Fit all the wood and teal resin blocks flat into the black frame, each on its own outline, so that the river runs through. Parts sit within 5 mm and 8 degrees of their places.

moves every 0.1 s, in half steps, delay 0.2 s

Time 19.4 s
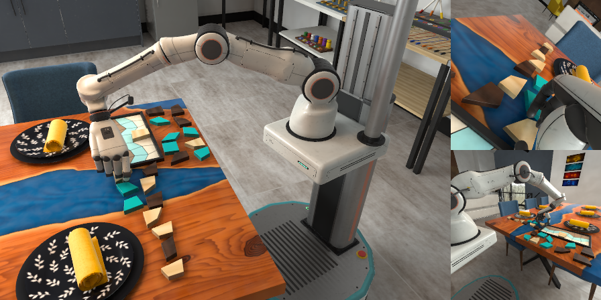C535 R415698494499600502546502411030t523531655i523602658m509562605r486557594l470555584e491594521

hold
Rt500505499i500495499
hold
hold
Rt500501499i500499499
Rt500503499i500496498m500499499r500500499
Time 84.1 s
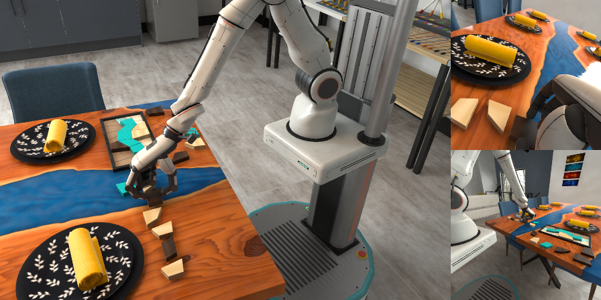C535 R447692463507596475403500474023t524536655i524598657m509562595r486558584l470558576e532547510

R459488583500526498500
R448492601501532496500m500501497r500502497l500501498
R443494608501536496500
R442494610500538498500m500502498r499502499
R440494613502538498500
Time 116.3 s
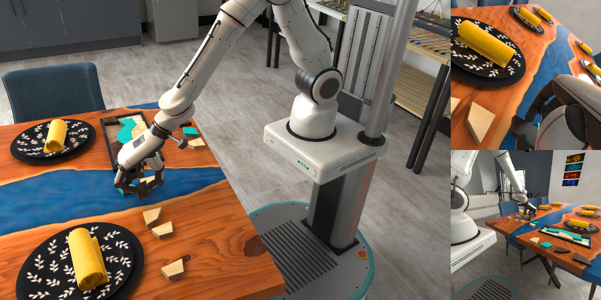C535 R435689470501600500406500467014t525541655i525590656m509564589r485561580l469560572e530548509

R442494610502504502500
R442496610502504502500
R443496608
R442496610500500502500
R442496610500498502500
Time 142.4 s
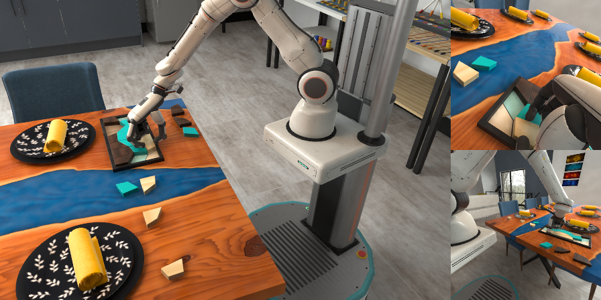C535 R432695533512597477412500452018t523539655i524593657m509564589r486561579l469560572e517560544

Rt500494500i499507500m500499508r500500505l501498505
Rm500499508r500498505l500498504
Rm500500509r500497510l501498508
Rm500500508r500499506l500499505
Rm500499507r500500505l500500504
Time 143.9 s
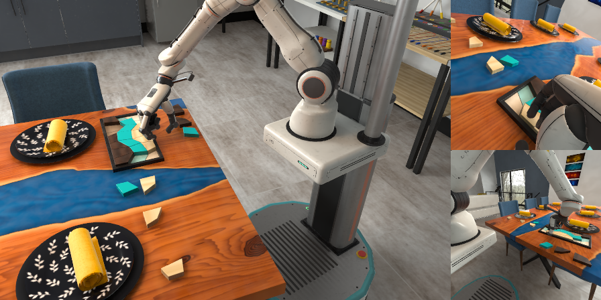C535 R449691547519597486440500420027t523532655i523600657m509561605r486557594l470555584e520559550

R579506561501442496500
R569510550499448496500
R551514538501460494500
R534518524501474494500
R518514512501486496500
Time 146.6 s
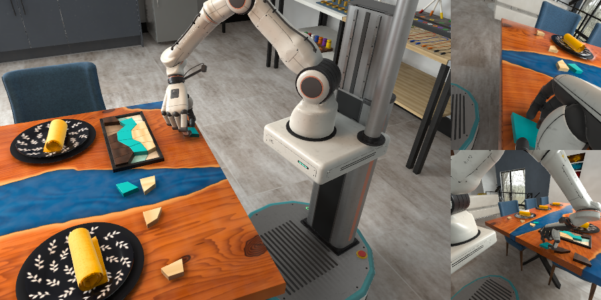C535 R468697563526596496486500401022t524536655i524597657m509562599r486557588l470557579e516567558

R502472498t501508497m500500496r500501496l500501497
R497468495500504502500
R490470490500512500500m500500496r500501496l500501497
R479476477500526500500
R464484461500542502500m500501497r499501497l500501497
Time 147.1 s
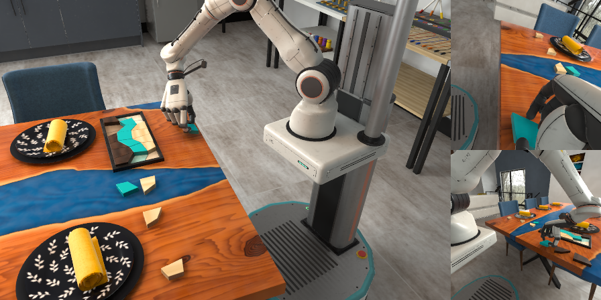C535 R467692562525597496484500401022t524536655i524597657m509562593r486558583l470558575e519564557

R453490446499556504500
R443492436499568504500m500502498r499502499
R440494431499574506500
R438496431499576506500
R438496431497572505500r500502499
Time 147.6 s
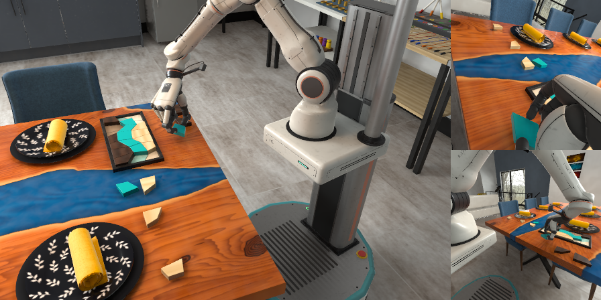C535 R453689547519597483434500425023t524536655i524597657m509564589r486560580l469559572e525556550

R438496429497572505500
R438498429499570504500
R440500429500566502500
R444500432500560502500
R448502439500552500500
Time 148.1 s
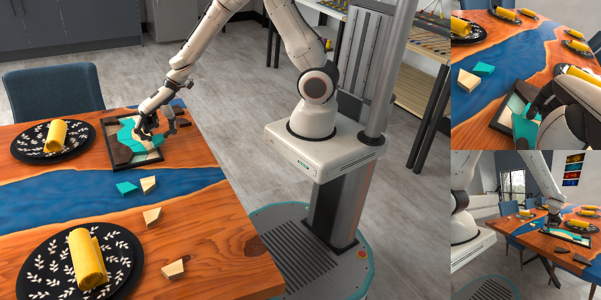C535 R435689527504597475402499481023t524536655i524597657m509564589r486561579l469559572e528550536

R460504452500540500500
R475506466500526500500
R488504481500514500500
R495500495
R498498500
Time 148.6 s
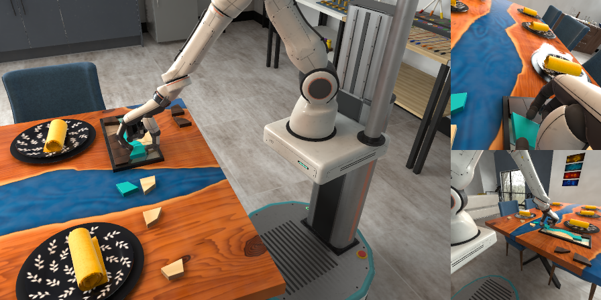C535 R425691516497597474401501513023t524536655i524597657m509564589r486561579l469559572e526550527

hold
hold
hold
hold
R502498500
R502498500500502500500
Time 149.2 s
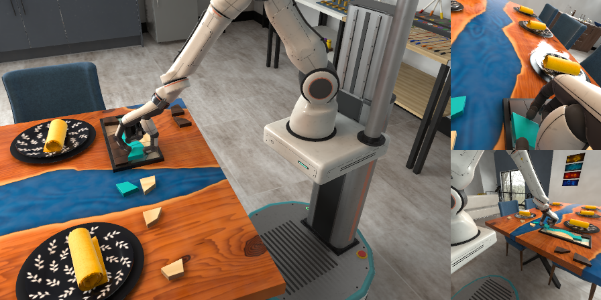C535 R424691516497597474401500514023t524536655i524597657m509564589r486561579l469559572e525550527

hold
R502498500
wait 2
R502500500
R500502500500498500500
R500504500
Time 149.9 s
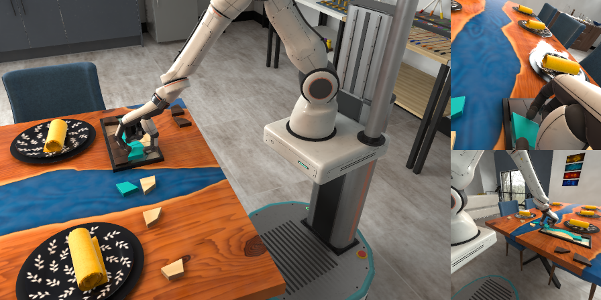C535 R424691516496597474401500514023t524536655i524597657m509564589r486561579l469559572e525550527

R502508500
R502508500
R502506502
R502504502
R502506500
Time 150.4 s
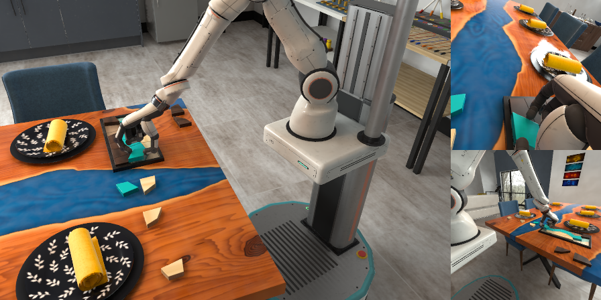C535 R424693517497597474401500514023t524536655i524597657m509564589r486561579l469559572e524551527

R502506500
R502506500
R502504500
hold
hold
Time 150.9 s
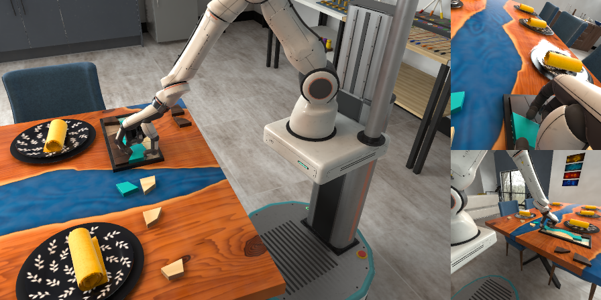C535 R424695517497597474401500514023t524536655i524597657m509564589r486561579l469559572e522552528

Rt500507498i501493497
Rt500503499i500497499
Rt500499500i500501500
hold
Rt500498500i500502500
Rt500497500i500504500m500499504r500499502l500499502
Rm500498509r500495505l501497507
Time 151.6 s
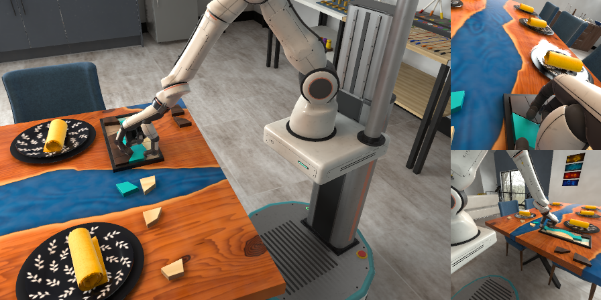C535 R424695517497597474401500514024t524535655i524598657m509564589r486561579l469559572e522552528

Rm500497511r500499507l500498505
Rm500499510r500499505l501497505
Rm500500507r500502506l501499506
Rt499500500m500501505
R502490500r500501504
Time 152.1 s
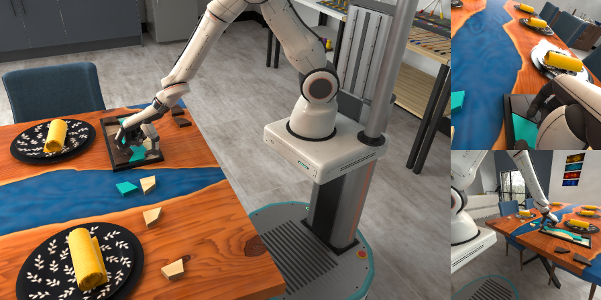C535 R424695517497597474401500514027t524533655i524601657m509561602r486559586l469556578e522552528

R502482500r500499502l501500502
R502478492502494500500r500499502l500500502
R506482483502486500500
R510486465500472502500r500499502l500500501
R517492451500456502500
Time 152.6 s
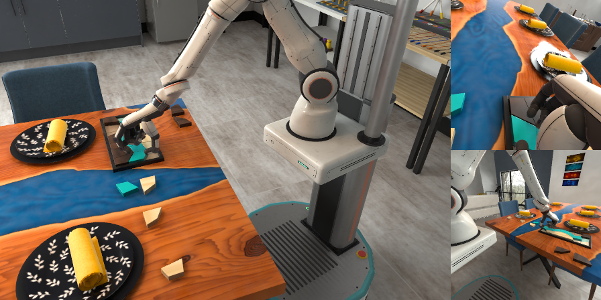C535 R424692516497597475401500510028t523533655i524601657m509562605r486559592l470555584e525551527

R521496435500442502500r500499501
R523498423500434502500
R527498418498426500500
R527498418498424500500
R527498418498422498500
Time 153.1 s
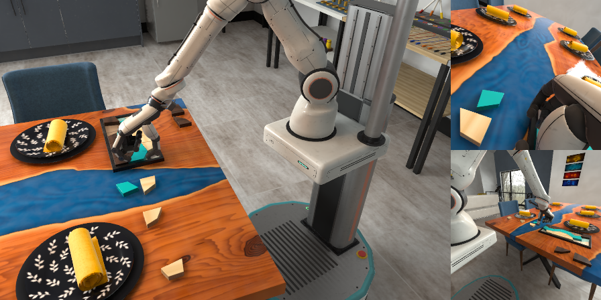C535 R430691500508597477407498462028t523533655i524601657m509562605r486557594l470555585e521553526

R527500416498422498500
R527502416498420498500
R528500414498420498500
R528500414498422498500
R528500412498422500500
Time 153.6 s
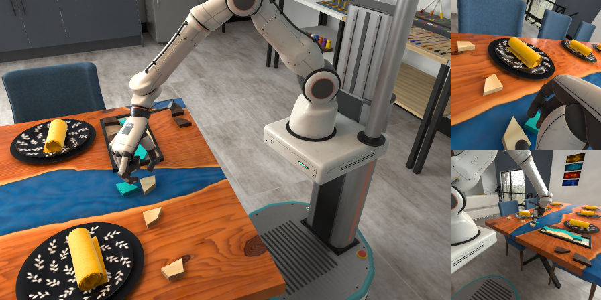C535 R438691476523597491464500407028t523533655i524601657m509562605r486557594l470555585e510563519

R530502414498424500500
R532504415498424498500
R530506421500430498500
R526508430500440498500
R520512449498456498500
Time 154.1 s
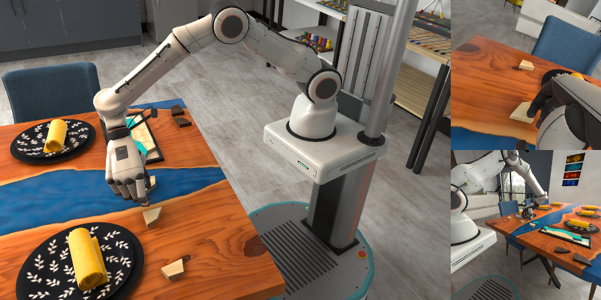C535 R445691456524597508529501404028t523533655i524601657m509562605r486557594l470555585e501579502

R513518468498472498500
R507514485498488500500
hold
R500498500498500500500
hold
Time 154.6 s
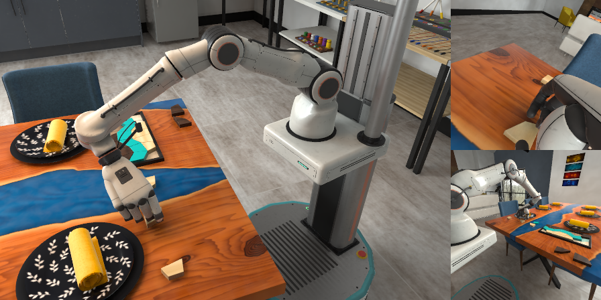C535 R449695447521597515556501417028t523533655i524601657m509562605r486557594l470555585e499587494

hold
R502502502
R502508502
R502512500
R502512500
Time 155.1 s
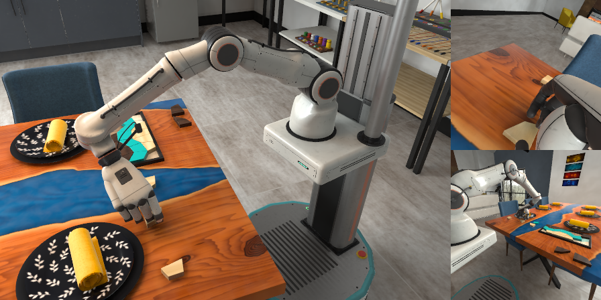C535 R448696447521597514556500417028t523533655i524601657m509562605r486557594l470555585e498588494

R502508500
hold
hold
hold
Rt501507500i500496500
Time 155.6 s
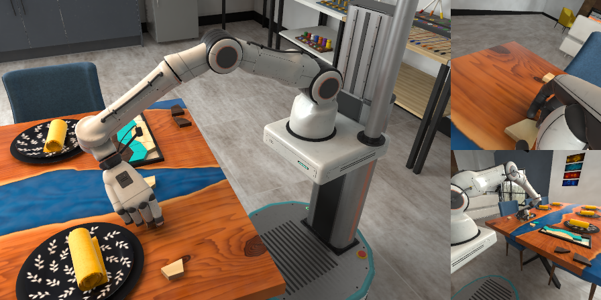C535 R448698447521597514556500417028t523533655i524601657m509562605r486557594l470555585e498589494

hold
Ri500495500
Rt500498500i500499500
Rt500501498i501496498m500500499r500500499l501500499
Rt500504498i501494497m500500496r500500496l501501496
Rt500508497i501492497m500499495
Rt501508498m500500495r500500496l501501496
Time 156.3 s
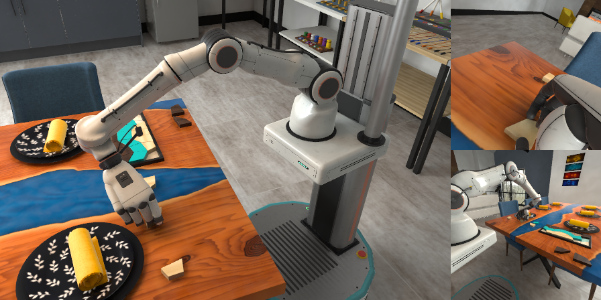C535 R448698447521597514556500417022t524536655i524597656m509562605r486557593l470555584e498589494

R502494502m500500495r500500496l501501496
R502490502m500500496r500500496
R502482500m500500496r500501496l500501497
R502472500m500500496r499501496l500501497
R501468504500506500500
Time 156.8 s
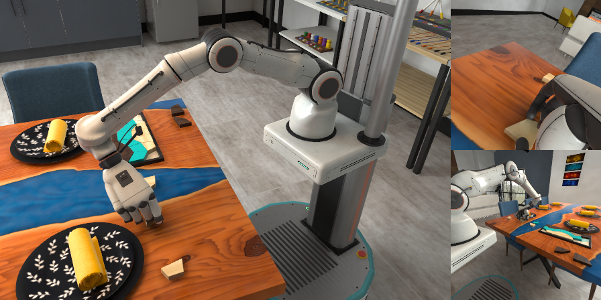C535 R448697447521597514556500417022t524536655i524597656m509562597r486557586l470557578e498588494

R499470514500514500500m500500496r499501496l500501497
R496476528500530500500
R492482543498546500500m500501497l500501497
R489488559498562500500m500502498r500502498
R488494569498574500500
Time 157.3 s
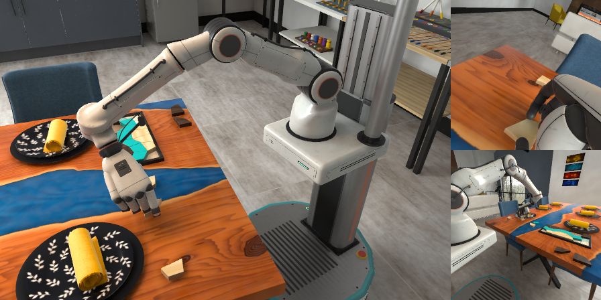C535 R448690450523597511541500409022t524536655i524597656m509562591r486559581l469559574e502578501

R490496574500580500500
R489496577502584500500
R491494578504586501500
R492496574506584499500
R492496572506586499500
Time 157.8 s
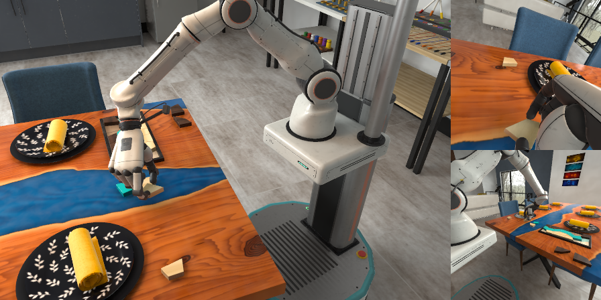C535 R444689468526596492470501405023t524536655i524597656m509564590r486560580l469559572e514560516

R492494570509586498500
R494494570509586496500
R492494570509586496500
R492496570509586498500
R493496568509586498500
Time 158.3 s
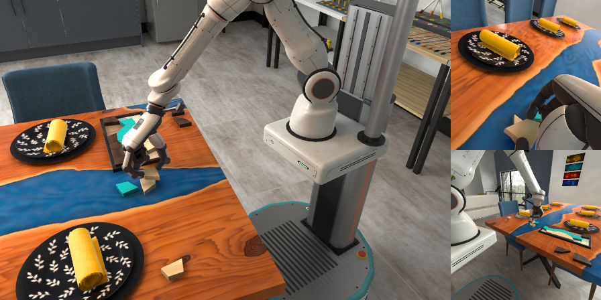C535 R442688487518596479410508457023t524536655i524597656m509564590r486560580l469559572e529548521

R496498565508580500500
R492498562507576506500
R494504562506574508500
R496506563506574510500
R497508561504572511500
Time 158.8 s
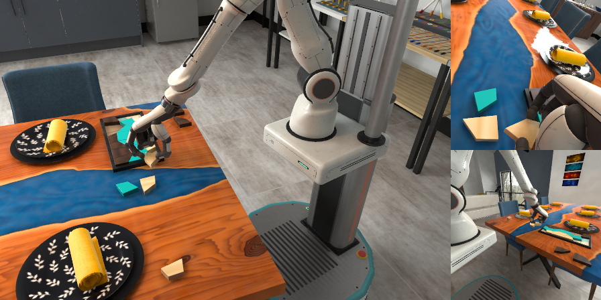C535 R438688507498597476409508540023t524536655i524597656m509564590r486560580l469559572e537544519

R494508552504564511500
R495510542502552509500
R496512526503534505500
R497510514502520500500
hold
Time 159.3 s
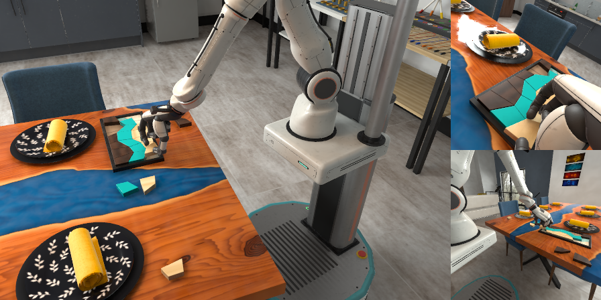C535 R436690521480596483440501580023t524536655i524597656m509564590r486560580l469559572e533546516

hold
R500500498502500500500
hold
hold
hold
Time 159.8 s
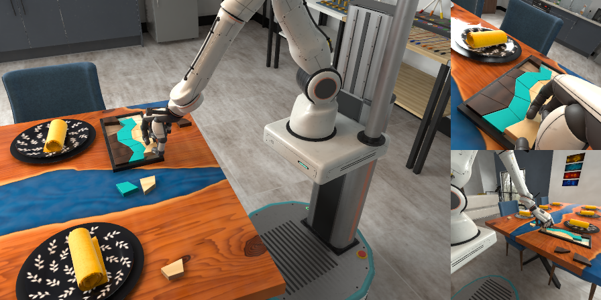C535 R436691522479597486444500583023t524536655i524597656m509564590r486560580l469559572e532547515

R502500500
R502504500500498500500
R502506500
R502508500
R500508500
R500506502
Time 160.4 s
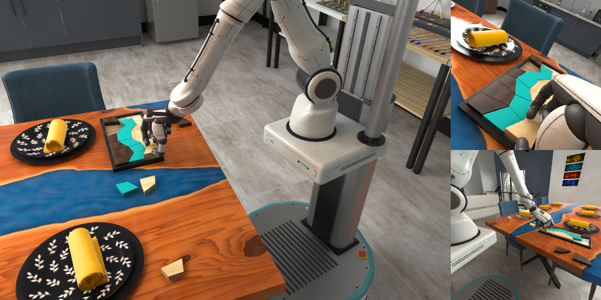C535 R436692522479597486444500583023t524536655i524597656m509564590r486560580l469559572e531547515

R500504502
R500502502
R500502500
R502504500
R502506500
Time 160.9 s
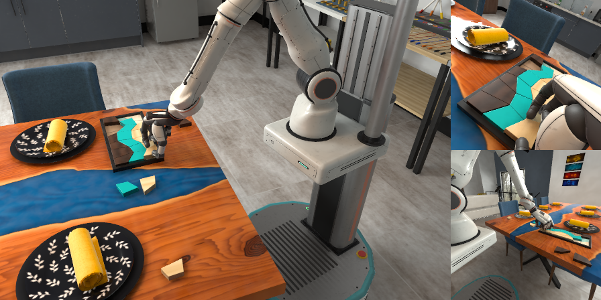C535 R435694522479597486444500583023t524536655i524597656m509564590r486560580l469559572e529548515

R502506500
hold
hold
Rt500507497i501494498m500500499
Rt500503499i500497499m500500499
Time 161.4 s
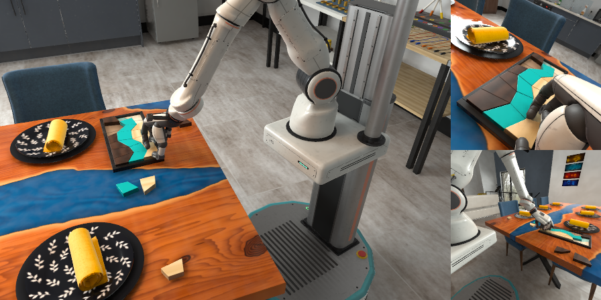C535 R435696522479597486444500583023t524536655i524597656m509564590r486560580l469559572e528549515

Rt500499500i500501500m500500501
Rm500500501
Rt500497500i500502500
Ri500502500m500499504r500499502l500499502
Rm500499508r500496505l501496504
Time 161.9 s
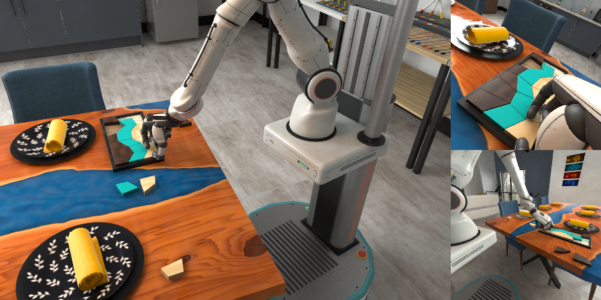C535 R435696522479597486444500583026t524534655i524598656m509564590r486560580l469559572e528549515

Ri500501500m500500508r500498508l501497507
Rm500500509r500499505l501499505
R500492500m500499507r500500503l501500503
R502482500m500499506r500500503l500501504
R505478489t499500500l500501504
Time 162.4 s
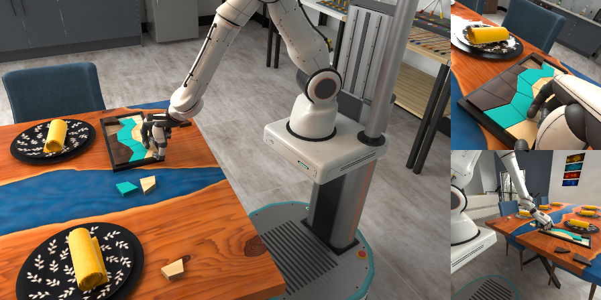C535 R435695522479597486444500583027t524533655i524600656m509562602r486558587l469556579e528548515

R508482475500502500500r500500503l500501504
R516488448m500500501r500500503l501500502
R522492419r500500503
R530496396500502500500r500500503l501499501
R533498382
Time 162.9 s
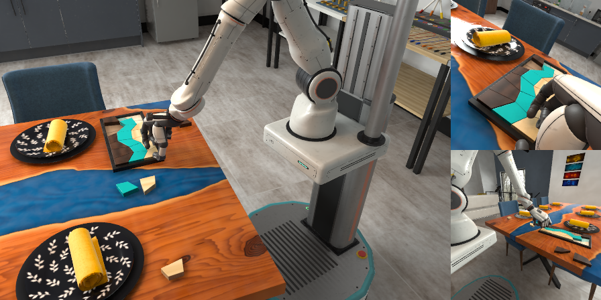C535 R438691511478597486444499583027t523533655i524600656m509562605r486557592l470557584e533546511

R534498375498502498500
R535498373
R535500371497502497500
R535502373
R533500372498502500500
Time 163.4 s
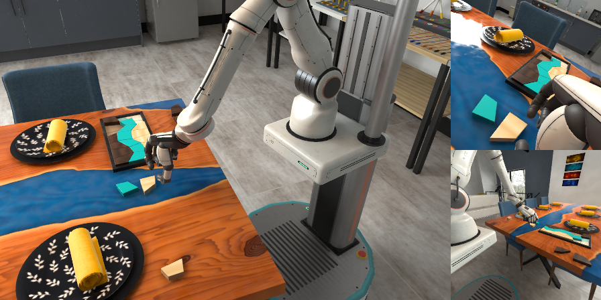C535 R447691478478597487447499585027t523533655i524600656m509562605r486557594l470556584e536548496

R534500375498502500500
R534500375498502498500
R535500373498502498500
R534500375498502500500
R533502372496502499500
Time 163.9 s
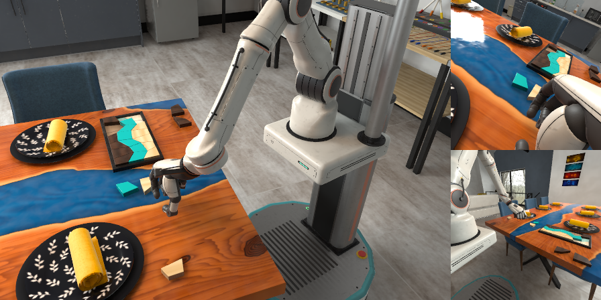C535 R457691440477597489450498587027t523533655i524600656m509562605r486557594l470556584e538555479

R533502374496502499500
R534502375496502499500
R532504384496502499500
R526508401
R518514428496500499500
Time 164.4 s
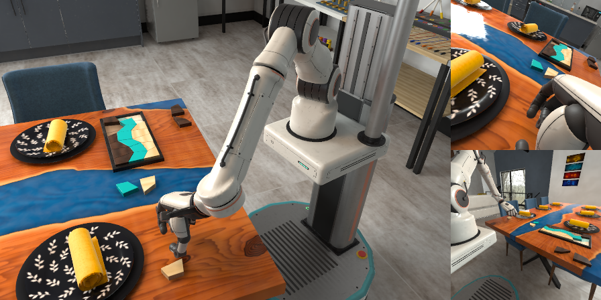C535 R466692407477597489453499588027t523533655i524600656m509562605r486557594l470556584e541568462

R512518456
R504512480498500500500
hold
hold
hold
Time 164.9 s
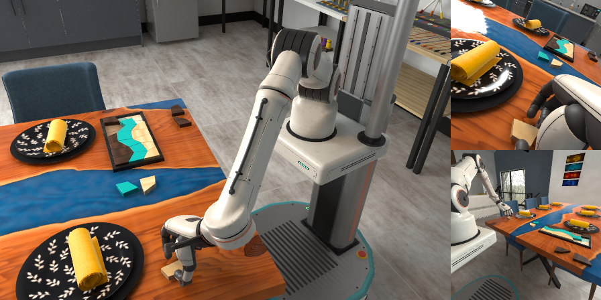C535 R468695398477597489454499589027t523533655i524600656m509562605r486557594l470556584e541576455

R500498502
hold
R500500502t501505500i500496500
R500502502t500504499i500498499m500500499
R500504502t500502500i500499500m499500500
R500502502i500499500m499500500
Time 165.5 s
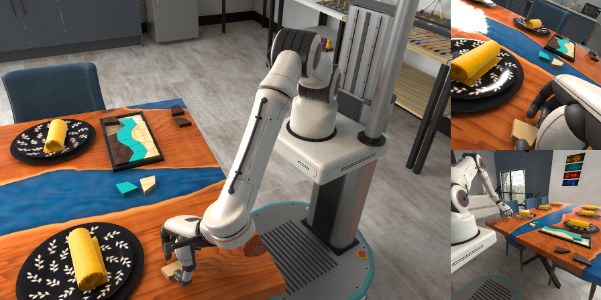C535 R468696398477597488453500588022t524537654i524597656m509562605r486557594l470556584e541576455

R500504502t500503499i500496499m500500498r500500498l500500499
R500508502t500499500i500499500m501500500r500499500l500499500
R500510502t500503499i500497499m501500499r500500499l500500499
Rt500500501i500500501m500500502r500500501l500500501
Rt500502500i500499500m500500501l501500500
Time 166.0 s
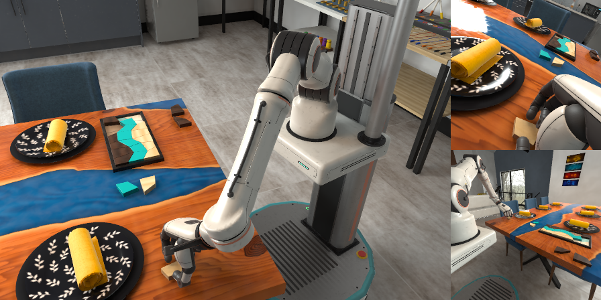C535 R468698398477597488453500588020t523538654i524595656m509562604r486557593l469556584e541578454

Rt501500501i500501501l501500501
hold
R502498502
hold
R501498504
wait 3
Rt500504500i500495500
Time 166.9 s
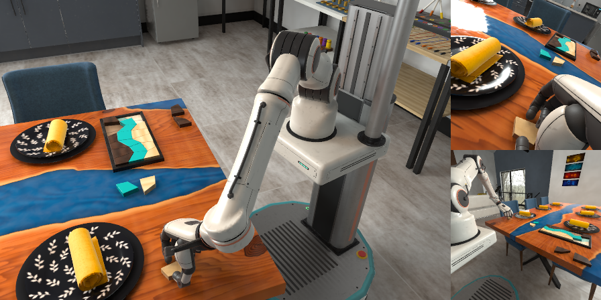C535 R468698398477597488453500588020t524538655i524596657m509562605r486557594l470556585e541578455

Rt500505500
Ri501495500
Rt500499500i500498500
Rt500500498i501497498m500500499r500500499l500500499
Rt500503497i501494497m500500496r500500496l500500497
Rt500507497i501493497m500499495l501500496
